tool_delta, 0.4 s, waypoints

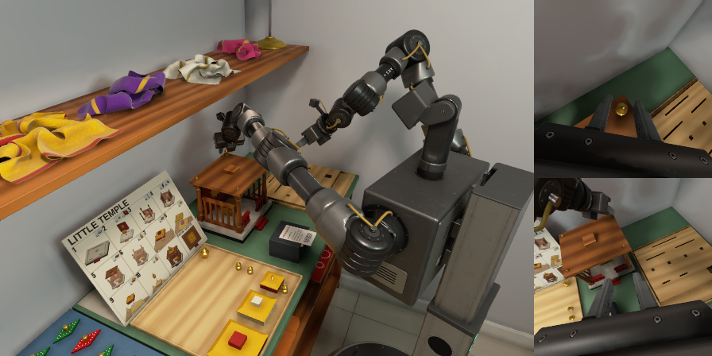R 114 535 1133, -56 71 43, 61 0 79, 34. L -165 643 1313, -22 77 60, 94 0 34, 36. Base. Camera 884, 0 51 86, 100 0 0

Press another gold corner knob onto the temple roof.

R500500500 L409515394490500511500 B500500500
